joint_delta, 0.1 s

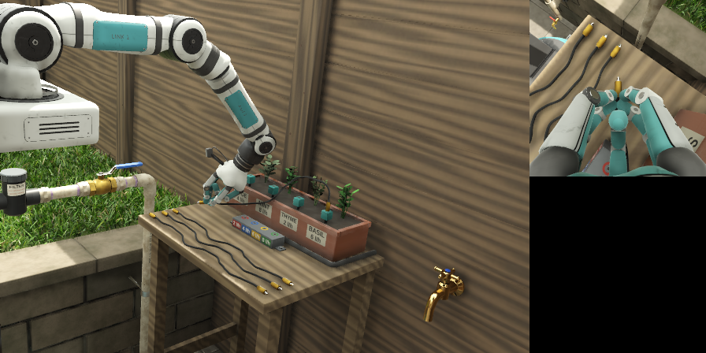R joints -3 82 56 30 65 3, 640 143 858, -31 43 -85, 88 -21 -43, 12, tips 0 -15 147, 16 -4 147, 4 3 142, 13 -17 93, -6 -6 142. Torso joints 865. Camera -270 -1042 1432, 65 69 -31, 75 -66 10

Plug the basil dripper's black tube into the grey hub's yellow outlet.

R490426595477435471503t500503498i497499499m487486486r500500501l517509486
